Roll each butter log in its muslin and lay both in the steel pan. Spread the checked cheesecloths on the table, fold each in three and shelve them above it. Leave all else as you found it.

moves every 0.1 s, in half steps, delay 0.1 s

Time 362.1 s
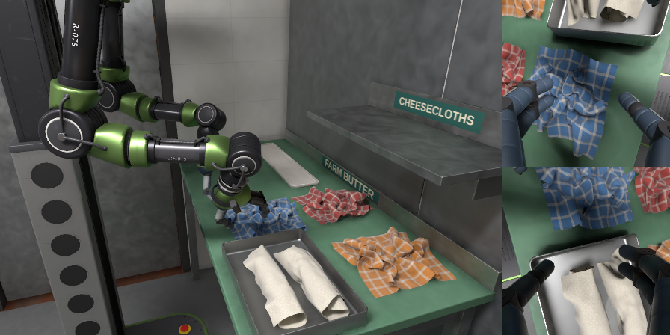C523 R495615442529583548591461512075t500453646i512546647m488546647e411547415 L484616477552583478419539455076t500547646i512454647m488454647e390550526

hold
hold
hold
hold
hold
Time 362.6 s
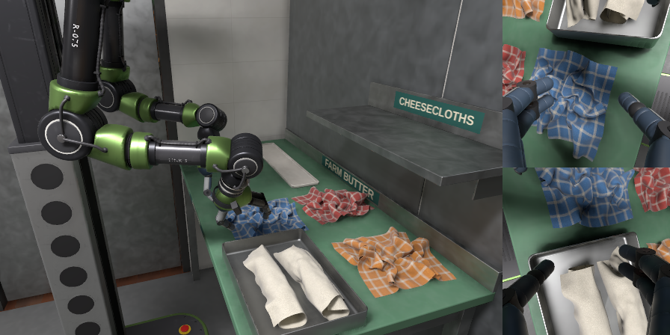C523 R495615442529583548591461512075t500453646i512546647m488546647e411547414 L484616476552583478419539455076t500547646i512454647m488454647e390550526

hold
hold
R499500513496500499500t500502500i500498500m500498500 L496500519505500503500t500498500i500502500m500501500
R496500530490500500500t500508500i500494500m500494500 L491500543507500505500t500492500i500506500m500506500
R494502548484498500500t500505500i500495500m500495500 L488502574514502509500t500495500i500505500m500505500
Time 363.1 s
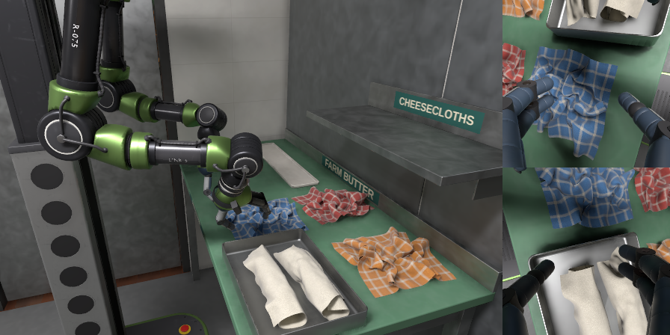C523 R495616442529583547591461513074t500454646i512545647m488545647e411547414 L484616478551584479419538456074t500546646i512455647m488454647e390550526

R495506559477498499500t500507500i500492500m500492500 L483504590519502512500t500492500i500508500m500508500
R492510563475498499500t500505500i500490500m500490500 L482508594522502514500i500510500m500511500
R489514562475498499500t500509500 L481514588524502515500t500492500m500512500
R484518557476498501500t500505500i500497500m500497500 L480518576522502518500t500492500i500507500m500507500
R481522551474498504500t500507499i500496499m500496499 L478522564521502522500t500493499m500503499
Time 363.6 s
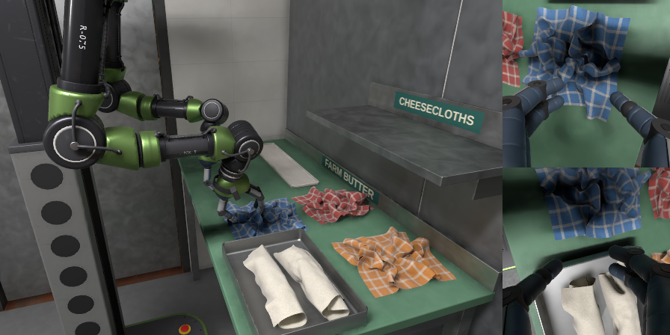C523 R494618454529590533591464520051t500465646i512533647m488533647e416547405 L480618496543590490415536462051t500536646i512467647m488468647e387549523

R478534546474496510500t500503500i500497500m500496500 L477532552516502525500t500497500i500503500m500504500
R481542543475496516500t500509500i500488500m500488500 L479542544512504528500t500495500i500509500m500505500
R483542535479498517500t500503500i500498500m500498500 L483544533510504526500i500505500m500505500
R487536525485498514500t500510498i500493499m500494499 L488538521509502521500t500495500i500505500m500505500
R490522512490498508500t500505500i500495500m500495500 L492524512505500513500t500495500i500505500m500505500
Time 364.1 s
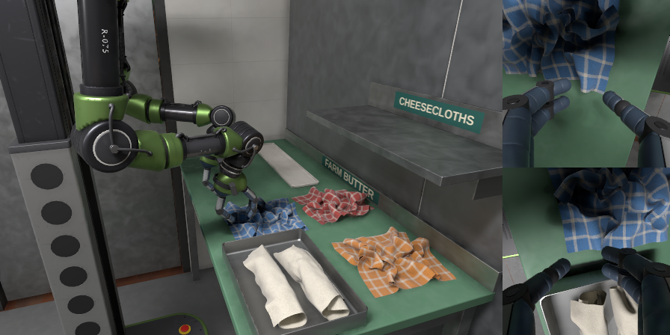C523 R490626463521597516593476528036t500473645i512526646m488526647e428550405 L476626506526597499408524468036t500528645i512474647m488474647e393550521

Rt500506499i500495499m500495499 Lt500495500m500505500
R496502501t500501501i500499501m500498501 L496502501500500502500t500495499i500504499m500504499
Rt500504499i500497499m500497499 Lt500498500i500501500m500502500
Rt500510497i500492498m500492498
Rt500501500i500499500m500498500
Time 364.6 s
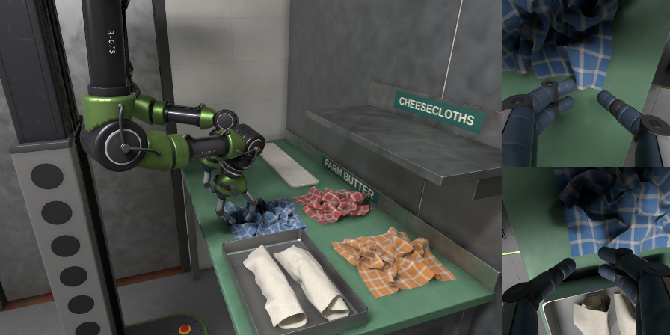C523 R489628464518598513593479529024t500480645i512521646m488521646e432551408 L475628508522598500407521468025t500522645i512479646m488479646e395551521

R500502500m500501501 L500504500t500499500i500501500m500501500
R502510500500500502500t500495502i500502501m500502501 L500510500t500495499i500505499m500504499
R502520500t500499501 L500520500500500502500t500499500i500501500m500501500
R502530502499500504500t500506498i500495499m500495499 L500530500501500504500t500494498i500505499m500505499
R502538502497500505500t500504500i500496500m500496500 L500538500499500506500t500498500i500502500m500502500
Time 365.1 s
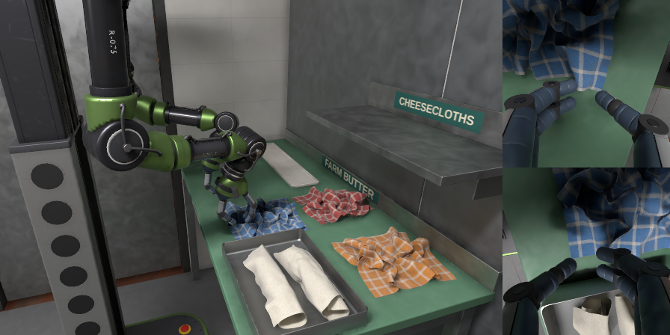C523 R490630464517598513594480529022t500480645i512520646m488519646e432551408 L475630508521598500407520468021t500519645i512481646m488481646e396551521

R502540502497500505500i500497501 L500542500499500506500t500497499
R502542500497500505500i500500501m500500501 L500542500499500506500t500492497i500507498m500507498
R500542500497500505500t500507497i500494498m500494498 L500542500499500504500t500500501i500501500m500501500
R500538500499500504500t500502500i500498500m500499500 L500538500499500504500t500495499i500505499m500505499
R498532498499500504500t500506498i500494498m500495498 L498532498499500504500t500503502i500499501m500498501
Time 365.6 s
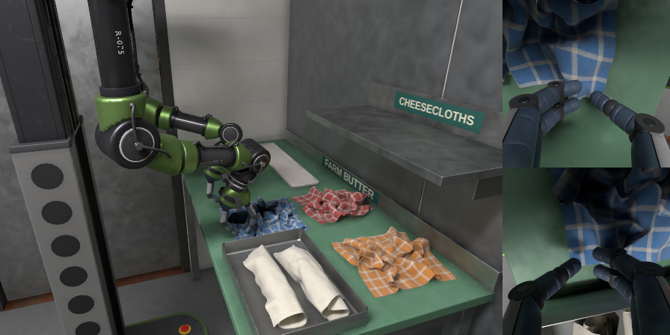C523 R490639465513599510594484529009t500487644i512514646m488514646e437551412 L476639508517599500407516468010t500514644i512486645m488486645e402551520

R498520500t500498501i500501500m500501500 L500520498t500497500i500503500m500503500
R498512500t500496502i500502501m500502501 L498510498t500503502i500498501m500498501
Rt500495502
R498500498
Rt500496502 Lt500504501
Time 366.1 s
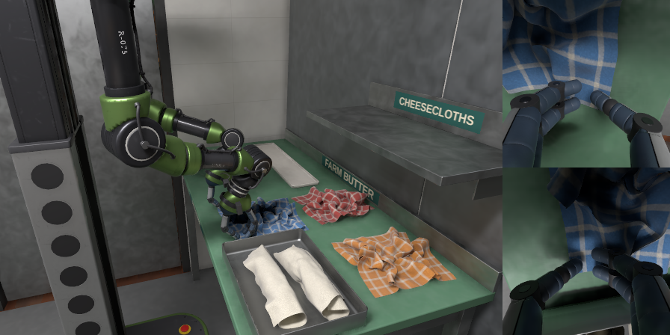C523 R490643465512599510595486529010t500487644i512515646m488515646e439551414 L476643508515599499406514468010t500513645i512486646m488486646e405551520

Rt500495502
Rt500492502i500502500m500503500 L498500500498500500500t500507501i500497500m500497500
R500502500498500502500 L500502500498502502500t500507501
R502502500499500504500t500490501i500504500m500504500 L502502502499502504500t500509501i500496500m500496500
R504504501497500507500t500489501 L505502503499500504500t500509501i500497500m500497500
R504504501t500488501i500504500m500504500 L507502503497500505500t500511501i500495500m500495500
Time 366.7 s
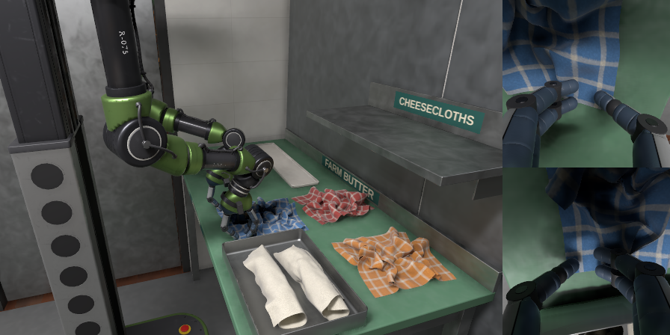C523 R491642465510599510595487530019t500482645i512518647m488518646e440551415 L476643508514599498406513469019t500519645i512482646m488482646e406551520

R504504501497498505500t500489501i500504500 L505502503497500507500t500510501
R504504499497498507500t500490501m500503500 L504502501497500507500t500509501
R504504499498500509500t500491502 L502502502498500509500
R502504500498500509500t500493502 L502504500498500509500t500504501
R500506498496500511500t500500501i500497499m500498499 L500506500496502511500t500496499i500503499m500503499
